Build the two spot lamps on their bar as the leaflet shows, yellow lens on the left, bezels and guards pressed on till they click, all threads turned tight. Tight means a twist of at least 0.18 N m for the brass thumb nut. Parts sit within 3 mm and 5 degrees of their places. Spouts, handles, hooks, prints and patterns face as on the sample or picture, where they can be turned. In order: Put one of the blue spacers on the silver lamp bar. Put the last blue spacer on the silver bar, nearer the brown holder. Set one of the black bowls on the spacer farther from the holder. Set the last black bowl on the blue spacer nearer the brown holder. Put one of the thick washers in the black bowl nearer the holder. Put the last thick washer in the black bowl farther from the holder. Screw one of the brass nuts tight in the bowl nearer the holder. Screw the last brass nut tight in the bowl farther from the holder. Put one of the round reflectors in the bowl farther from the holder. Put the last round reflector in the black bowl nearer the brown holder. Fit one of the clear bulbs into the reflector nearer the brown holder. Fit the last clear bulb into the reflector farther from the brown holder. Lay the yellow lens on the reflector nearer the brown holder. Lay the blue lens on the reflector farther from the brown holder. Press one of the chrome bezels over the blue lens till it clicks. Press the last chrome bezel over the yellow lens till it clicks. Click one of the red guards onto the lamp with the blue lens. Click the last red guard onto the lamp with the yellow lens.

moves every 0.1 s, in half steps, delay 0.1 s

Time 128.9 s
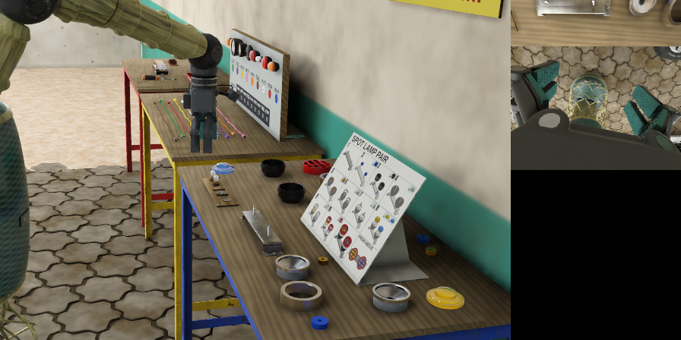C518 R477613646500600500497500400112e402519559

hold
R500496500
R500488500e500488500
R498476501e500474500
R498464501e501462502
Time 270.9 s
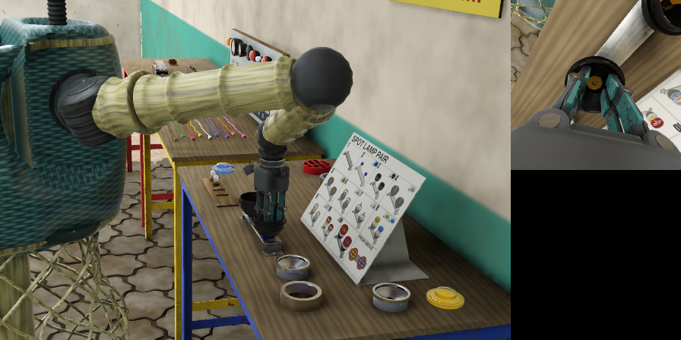C518 R520668659500600500572500569030e537554553

R498500501499398498500
R497500499499398498500e499494503
R498498501499398498500
R498500501500400500500e499496503
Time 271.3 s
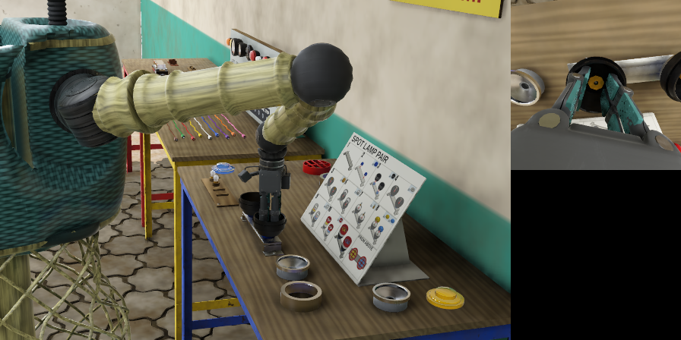C518 R520668659500600500504500600029e537552554

R498502501500416500500
R497502499500436500486e500500500
R498502501499464498500
R500502500500492500500
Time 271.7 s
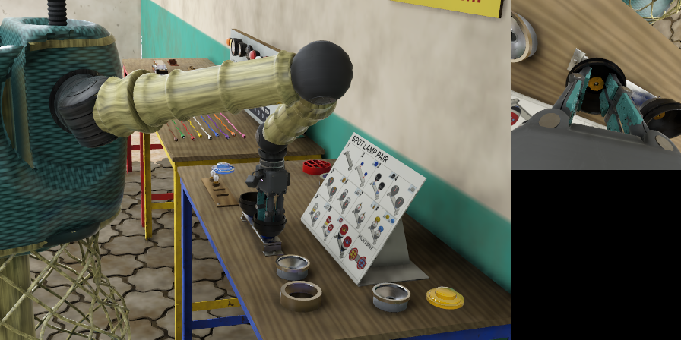C518 R520668659499600500450499587024e537551555

R503502501500522500500
R503502501500548500500e501506497
R503502501500574500492
R503502501500594500500e502510495
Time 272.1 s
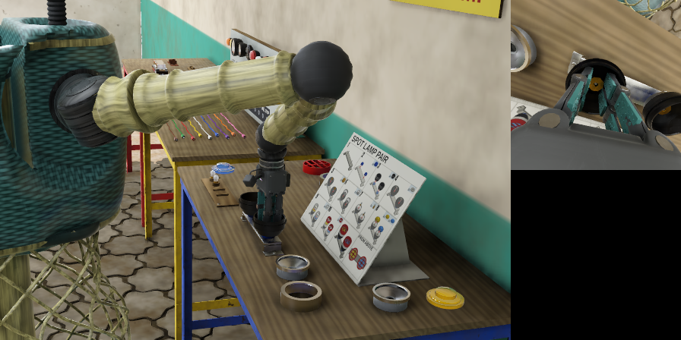C518 R520668659499600500470500595023e537551555

R503502501500604500500
R503502501501606502500e500510496
R504502503501606502500e501512493
R505502502500606500500
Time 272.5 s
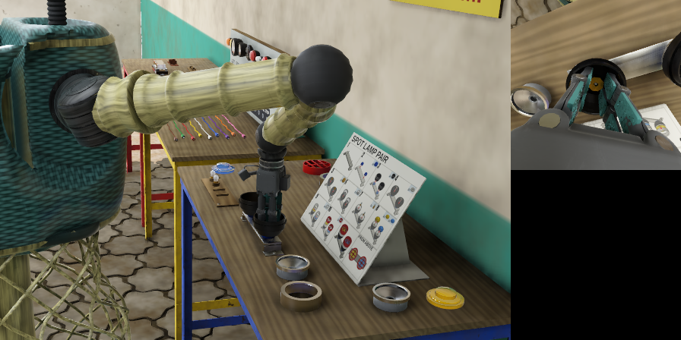C518 R520668659499600500542500591022e537553554

R505502502500606500500e502508495
R505502502500606500500
R505500502500600500500e501510497
R505500502500584500500
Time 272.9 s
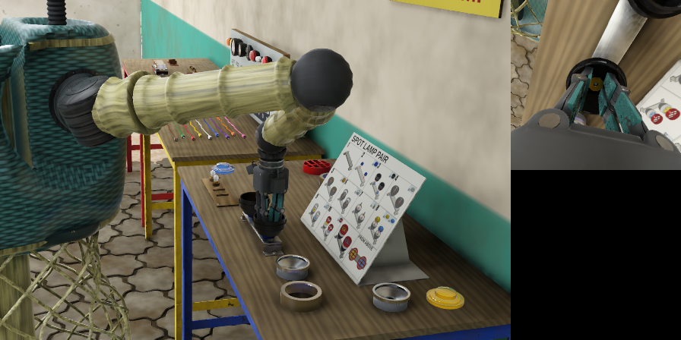C518 R520668659500600500593500536022e537554553

R505500502502566499500
R505500502502556499500e499506498
R507500501500550500500
R507500501500548500500
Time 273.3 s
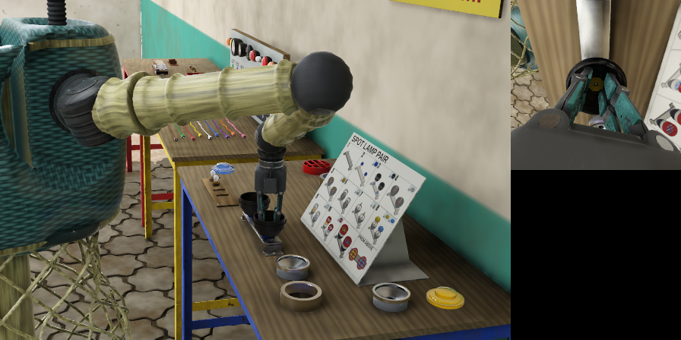C518 R520668659500600500600500490022e537556553

R508500502500550500500e501506497
R508500502499550498500
R508500502501548497500
R508500502501548497500
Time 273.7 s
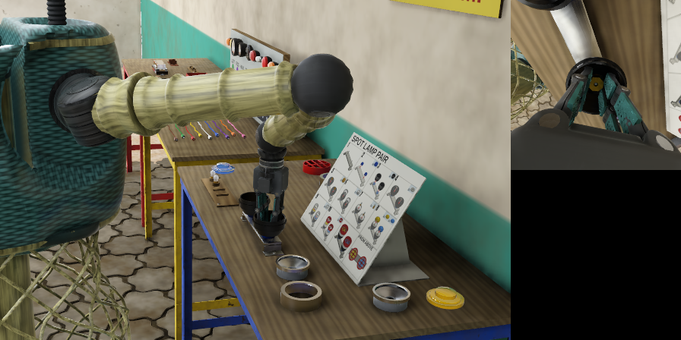C518 R520668659499600500590500457022e537556553

R508500502502550499500e499508494
R508500502502550499500
R508500502501548497500
R510500501499548498500
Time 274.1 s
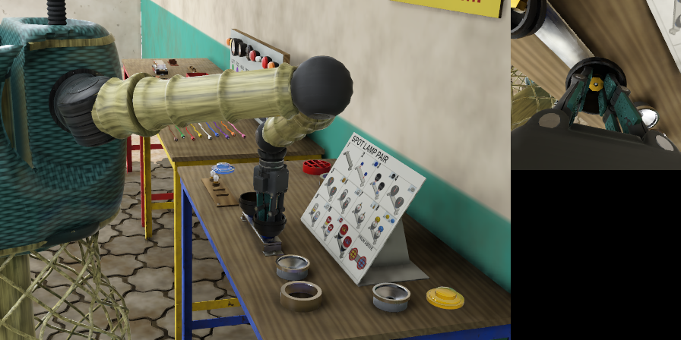C518 R520668659500600500570500429022e537557552

R510500501500550500500e499508498
R510500501501550497500e500510491
R510500501501548497500
R510500501501548497500
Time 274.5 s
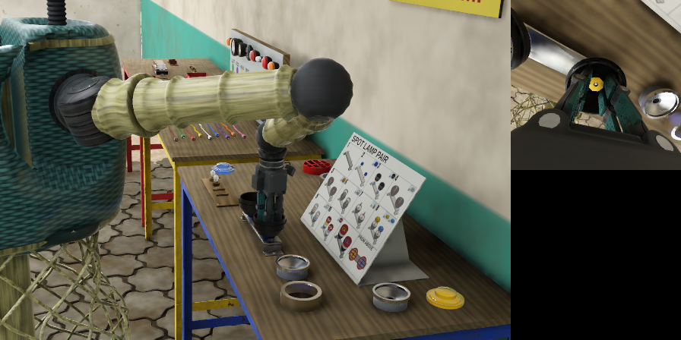C518 R520668659499600500542500409022e537558552

R510500501501550497500
R508500502501550497500
R507500501501548497500e500508496
R507500501502548499500
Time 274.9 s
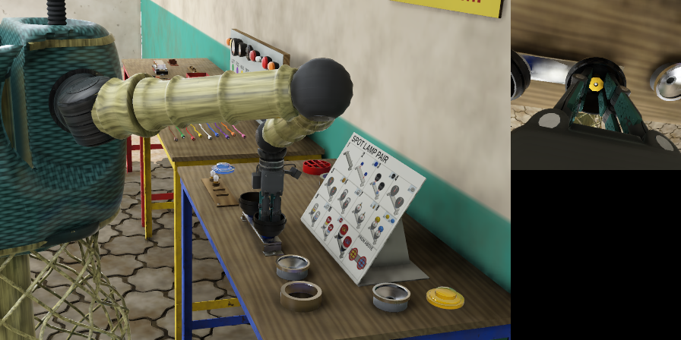C518 R520668659499600500508500400022e537558552

R507502501500550500500
R507502501499550498500
R507502501501548497500e499506498
R505502502501548497500
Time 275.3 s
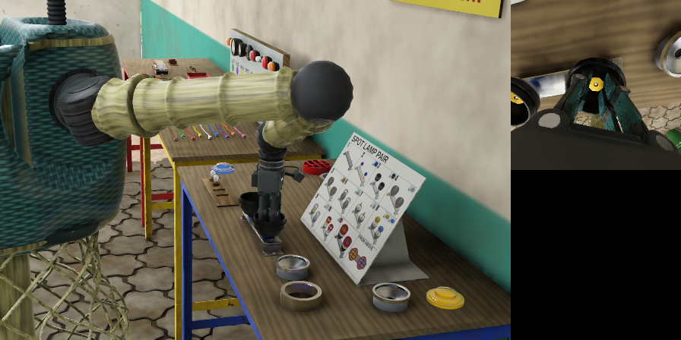C518 R520668659499600500474499404022e537559551

R505502502499550498500
R505502502500550500500e501506497
R505502502502548499500
R504502500502548499500
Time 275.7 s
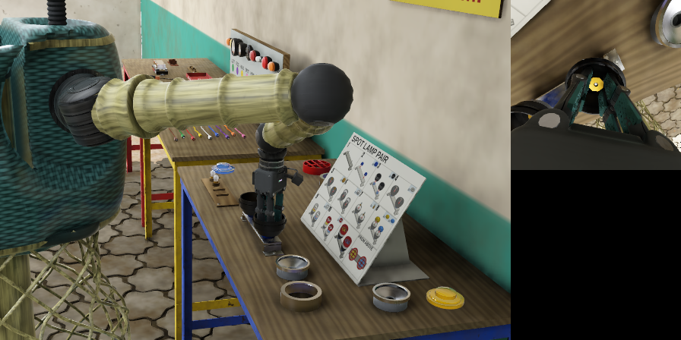C518 R520668659499600500442499418022e537560551

R504502500499550498500
R504502503499550498500e502508499
R504502503500542500500
R503502501502526499500
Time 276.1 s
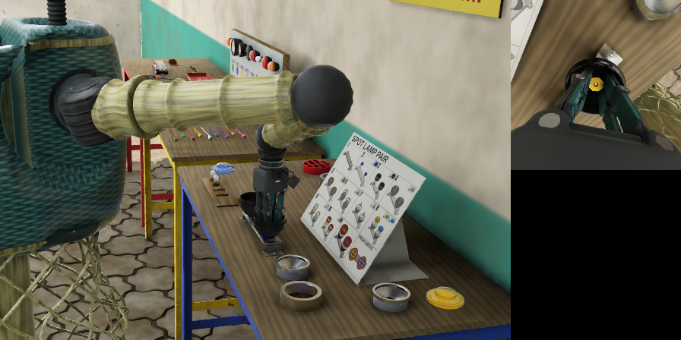C518 R520668659499600499418499443022e537561551

hold
hold
R505500502499490498510
R505498502499472498507
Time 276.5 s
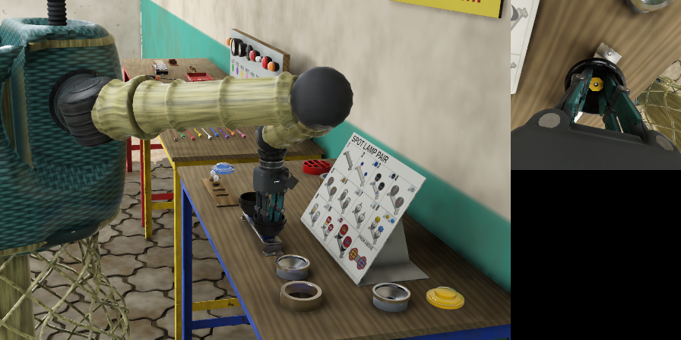C518 R520668659499600500415499448022e537562550

R503498501499442498500e500496500
R500498500501416497500
R503498501501402497500e499492498
R503498501499398498500
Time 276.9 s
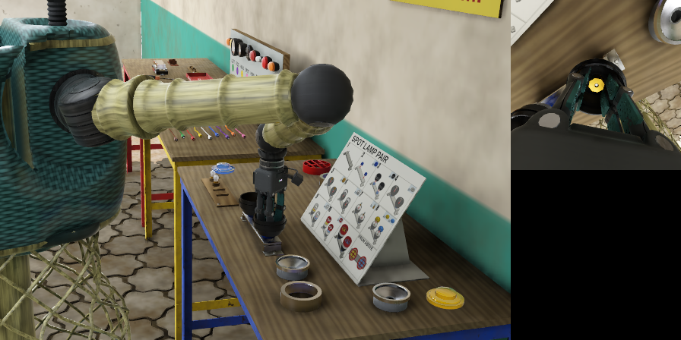C518 R520668659500600500449500414029e537561551

R503498501499396498500e499492503
R501498502499398498500
R501498502499406498500e500496504
R501500502499424498500
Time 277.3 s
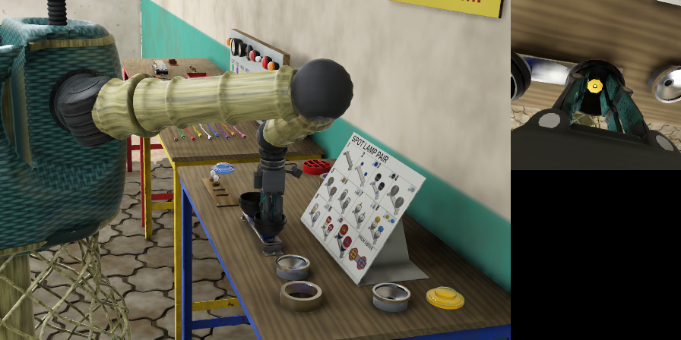C518 R521668659500600500522500403029e537558551

R500502500499450498487
R500502500500476500500
R502502499500502500500
R501508497500524500500
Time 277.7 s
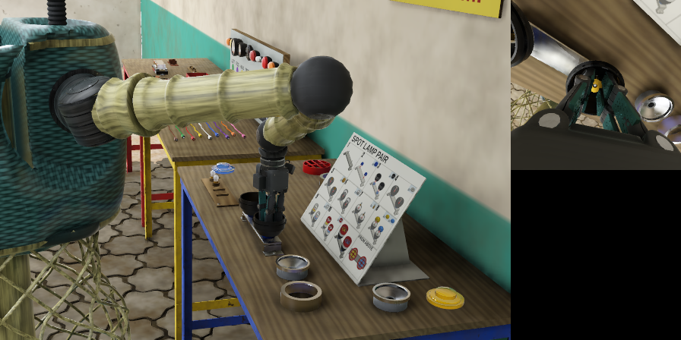C518 R521668659500600500551500414016e537557552

R502506499500538500500e501510502
R500506500498544501500
R500506500500544500500
R500506500500544500500e502508499
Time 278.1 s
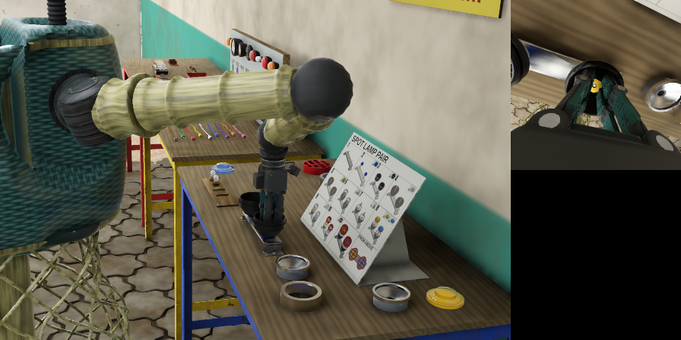C518 R521668659500600500527500404016e537558551

R500506500500544500500
R498506501500544500500
R498506501500544500500
R499506503500544500500e502512499
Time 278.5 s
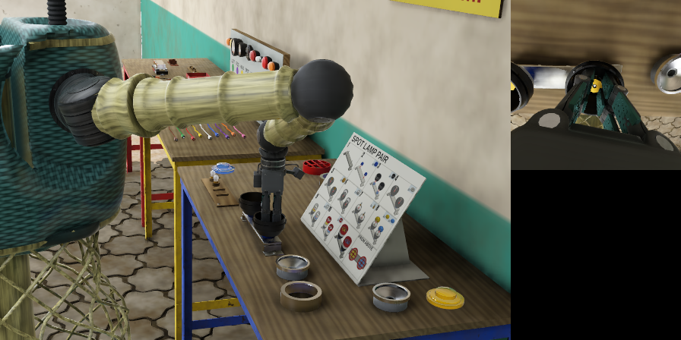C518 R521668659500600499496499400016e537559551

R497506504502544499500
R497508502502544499500
R498508501503544501500
R499508503501544502500
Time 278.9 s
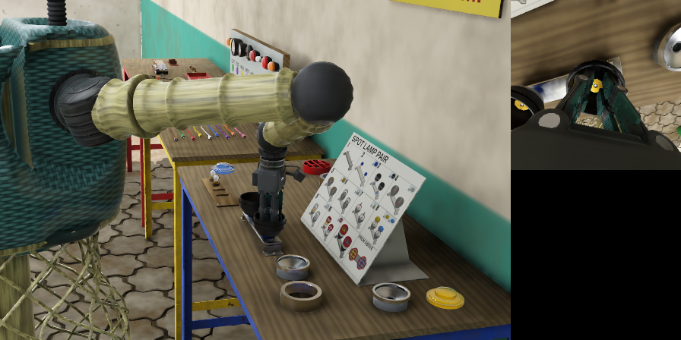C518 R521668659500600499465499406016e537560551

R497508504500544500500e504510503
R497508504500544500500
R497508504503544501500
R499508503503544501500
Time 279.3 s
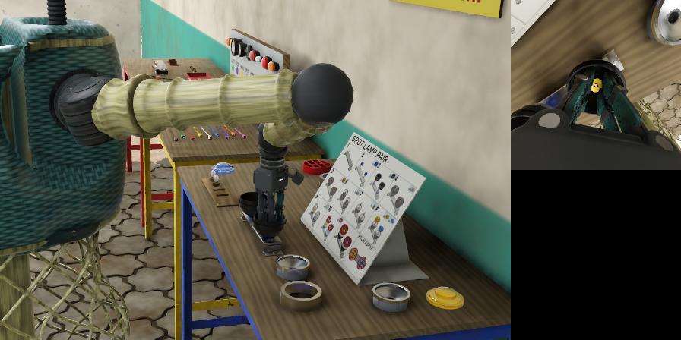C518 R520668659500600499438499422016e537560551

R499508503502546499500
R497508504502546499500e501512497
R497508504503536501500
R498508501501520502500
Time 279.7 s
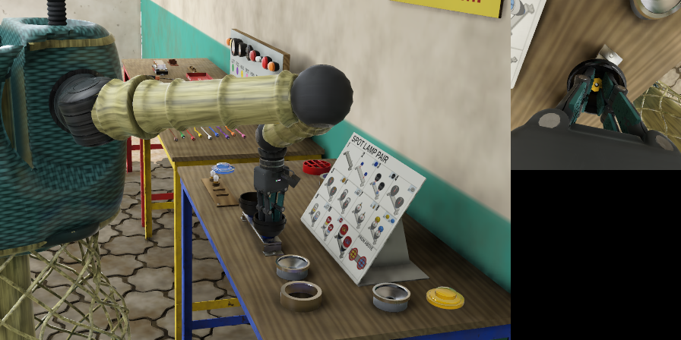C518 R520668659500600499417500445016e537561550

hold
hold
R498502501502500499514
R498498501
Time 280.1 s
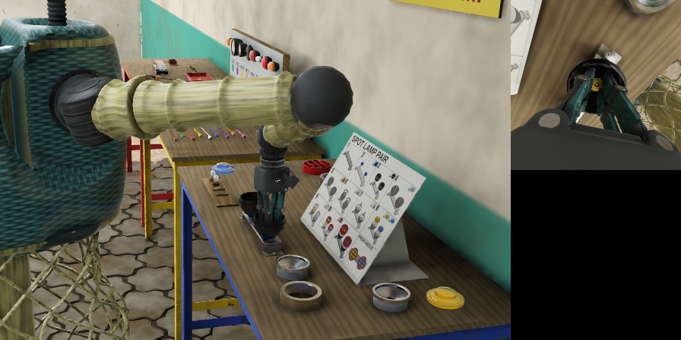C518 R520668659499600499414499449016e537562550

R498496501500490500500
R498498501499474498500
R499500503499442498500e502498503
R498500501499414498500
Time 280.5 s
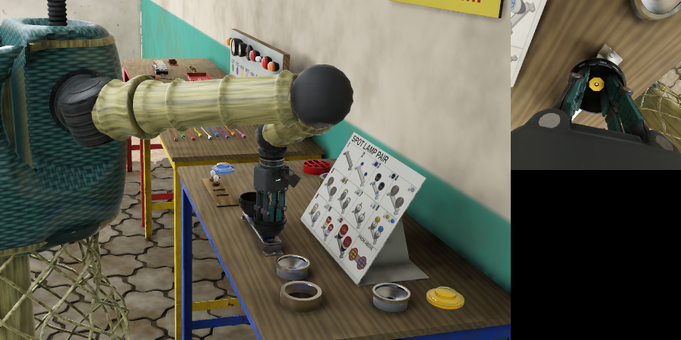C518 R520667659500600500423500437030e537561550

R500500500500400500500e499494503
R500498500499398498500
R498498501499398498500e500494504
R498500501499398498500
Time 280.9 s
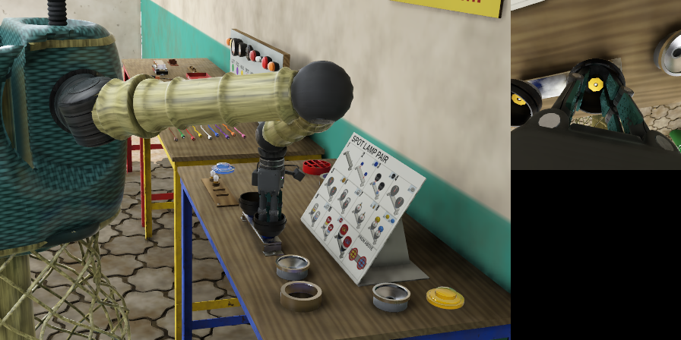C518 R520667659501600500485500401030e537559551

R498502501499396498500e500496504
R498500501499396498500
R498498501499398498500e499494503
R501498502499398498500
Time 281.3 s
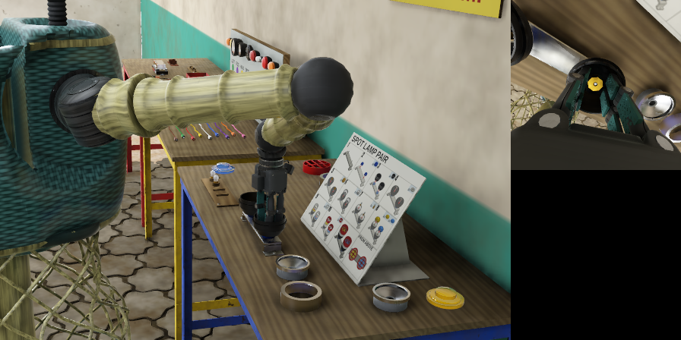C518 R520667659501600500558500419030e537558552

R500500500499396498500e499496503
R498500501499396498500
R498500501497398499500e502494503
R498500501499398498500
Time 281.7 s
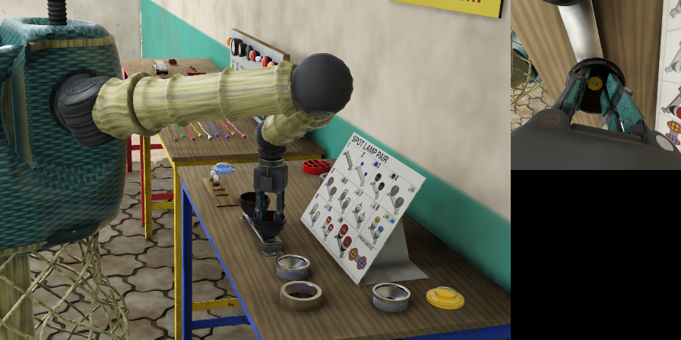C518 R520667659501600500598500482030e537556552

R498500501499396498500e500494500
R498498501499396498500
R500498500499398498500e499494503
R500500500499398498500
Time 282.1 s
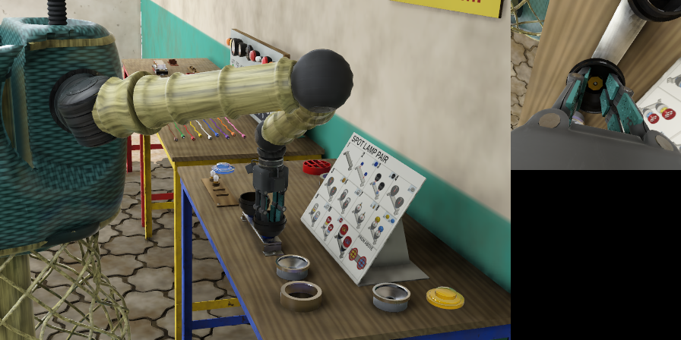C518 R520667659500600500583499555030e537554553

R500502500499402498500e499496503
R498500501500418500500
R498498501500442500500
R498498501500470500500e500500500
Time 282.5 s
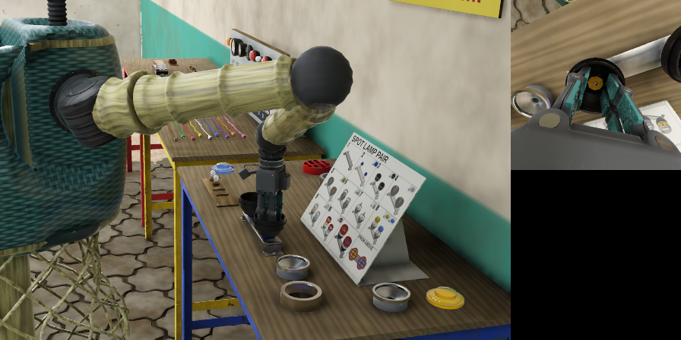C518 R520667659500600501533499595030e537553554

hold
R500500500
R500500500500500500500
hold
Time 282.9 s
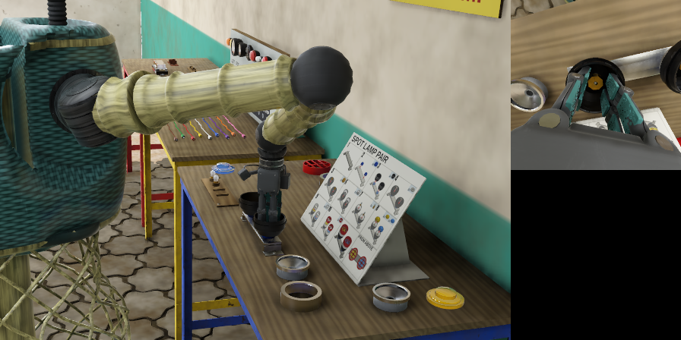C518 R520667659500600501525499597030e537553553

hold
R498504501500504500500
R498506501500508500500
R500506500
R500504500
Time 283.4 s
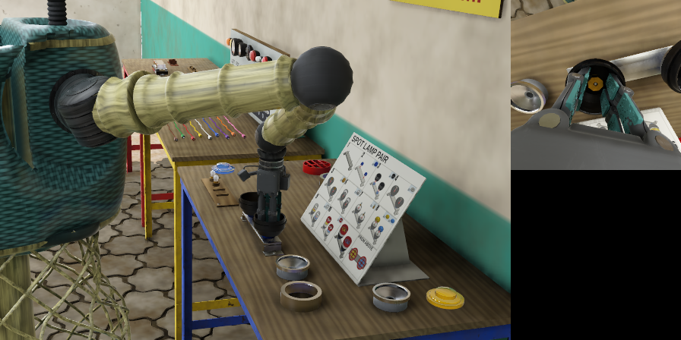C518 R520668659500600501527500596030e537553554

hold
hold
R498500501500500500486
hold
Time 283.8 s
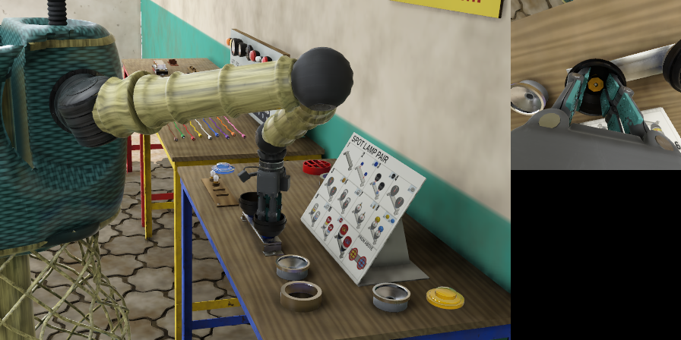C518 R520669659500600501528499596030e537554554

hold
hold
R500500500500504500500
R500500500500522500493
R500500500500538500500
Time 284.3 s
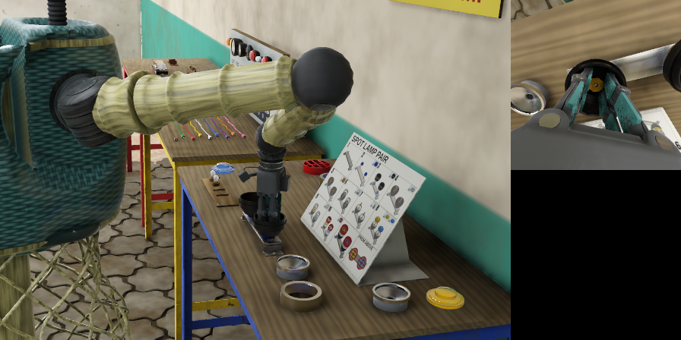C518 R520669659500600501529499596022e537554554

R500500500500546500500e500506500
R500500500500546500500
R500500500500546500504
R500500500500546500500e501506497
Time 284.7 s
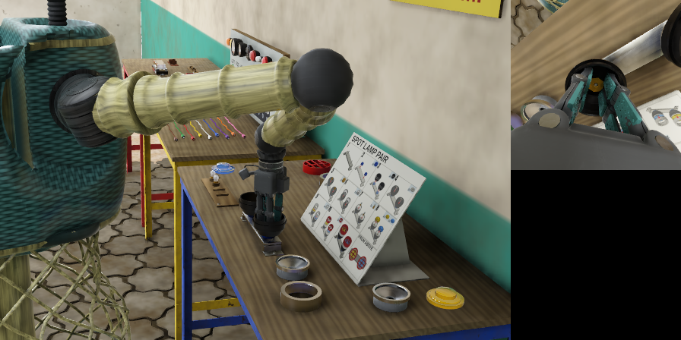C518 R520669659500600501557499582022e537554554

R500500500501548502500
R500500500501548502500
R500500500500546500500e501506497
R500500500498546501500
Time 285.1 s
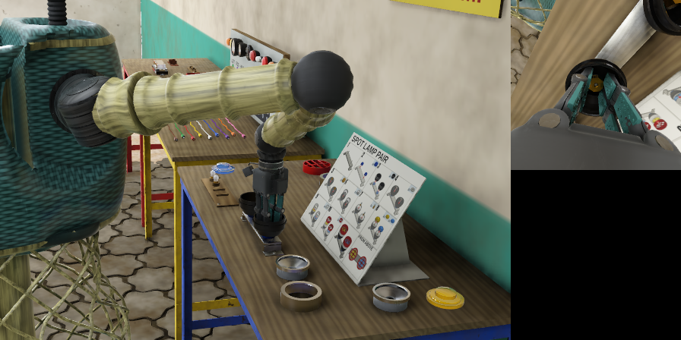C518 R520669659500600501582499557022e537555553

R500500500500546500500
R500500500500546500500
R500500500500546500500e501506497
R500498500501546502500
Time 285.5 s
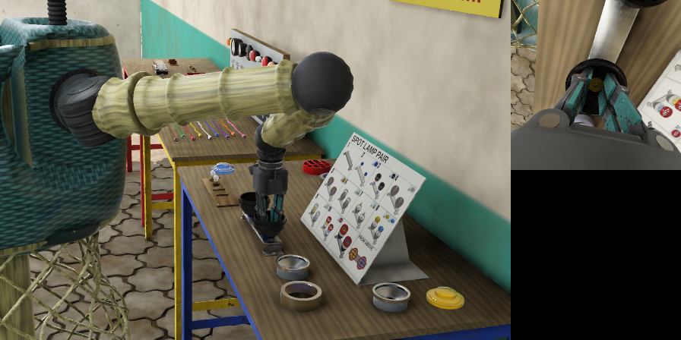C518 R520669659500600500596499526022e537556553

R500498500501546502500
R500498500500546500500e500506500
R500498500498548501500
R500498500500548500500
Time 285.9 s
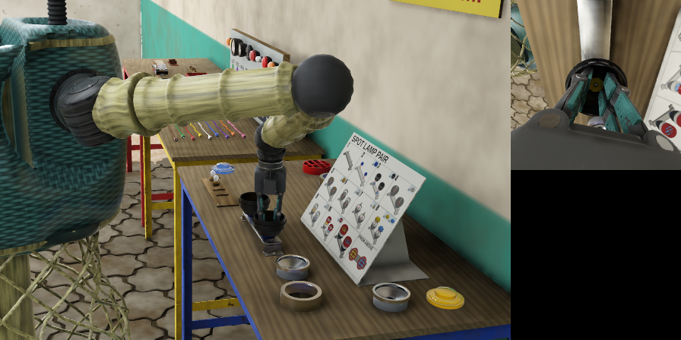C518 R520669659501600500600500492022e537557552

R500498500500546500500
R500498500501546502500e499506498
R500498500501546502500
R500498500501546502500
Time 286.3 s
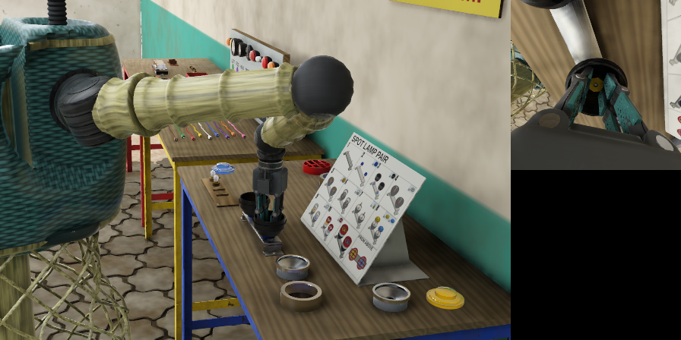C518 R520669659501600500591499458022e537558552

R500498500500546500500e500506496
R500498500500546500500
R500498500500546500500
R500498500501546502500
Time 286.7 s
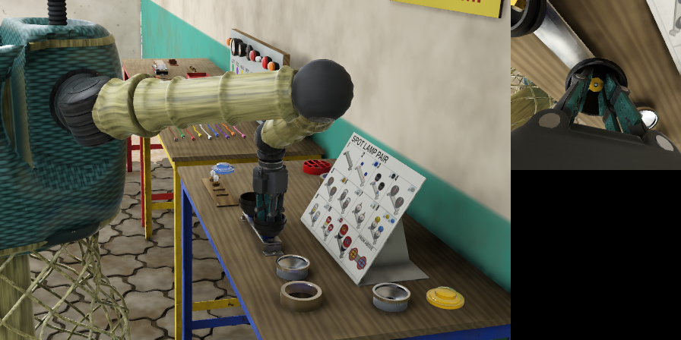C518 R520669659501600500571500429022e537559552

R500498500501546502500e499506494
R500498500501546502500
R500498500500546500500
R500498500500546500500e500506496
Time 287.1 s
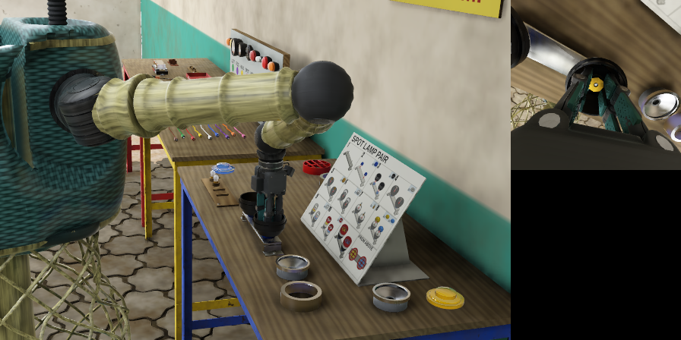C518 R520669659500600500543500410022e537559551

R500498500500546500500
R500498500500548500500
R500498500501548502500
R500498500501546502500
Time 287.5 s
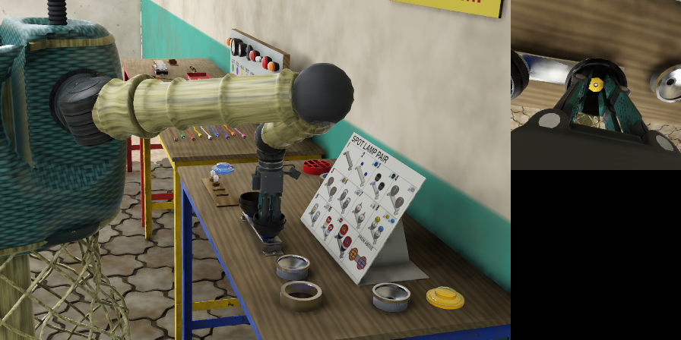C518 R520669659500600500509499400022e537560551

R500498500500546500500e500508496
R500500500500496500500
hold
hold
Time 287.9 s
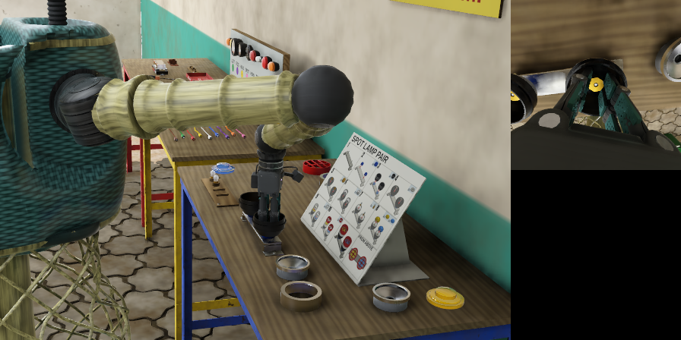C518 R520669659500600500489500401022e537561551

hold
hold
R500500500500498500510
R500500500500498500507
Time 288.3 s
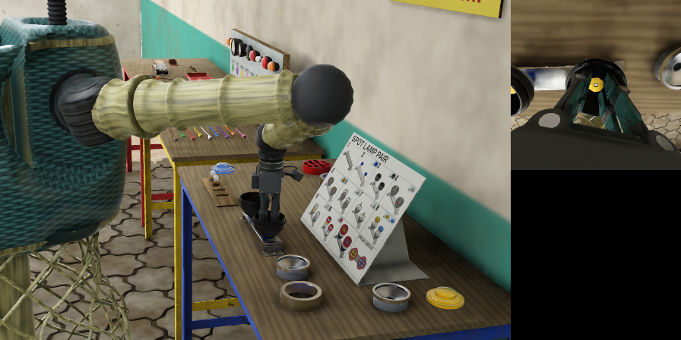C518 R520669659500600500493500400022e537561551

hold
hold
R498498501
R498486501
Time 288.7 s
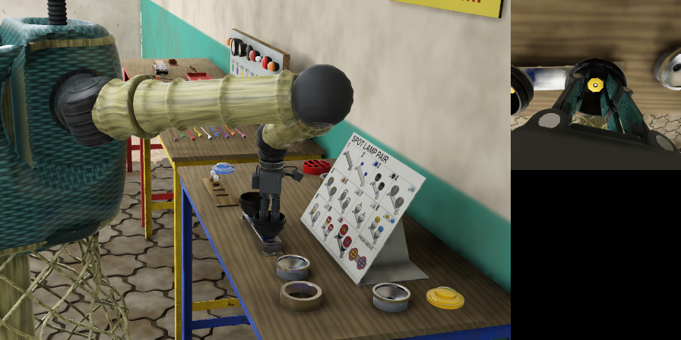C518 R520669659499600500494500400029e537561550

R498468501
R498452501
R498444501
R500452500
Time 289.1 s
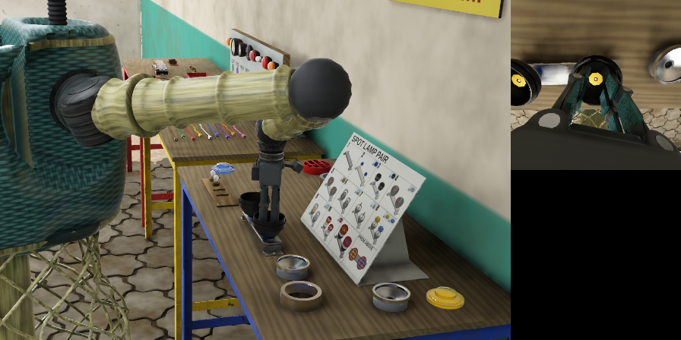C518 R519661659500600500494500400029e536558549

R500468500
R500484500
hold
hold
